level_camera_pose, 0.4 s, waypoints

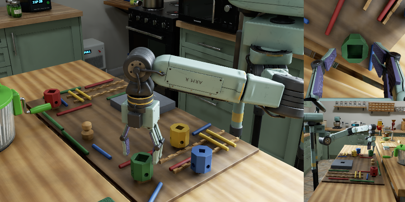R -31 522 789, 0 100 0, 94 0 -34, 74. Base. Camera 621, 0 43 90, 100 1 0
R492631447500600500594500466074 B500500500

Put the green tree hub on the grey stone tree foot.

R492638447500600500594500466066
